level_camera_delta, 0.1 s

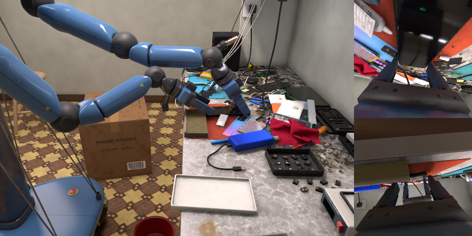R 113 444 931, 85 52 5, -9 4 99, 76. L 242 451 942, 56 83 2, -10 4 99, 75. Camera 474, 0 47 88, 100 0 0

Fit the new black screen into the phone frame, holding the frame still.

R489488493500500500497 L500501500500500501510
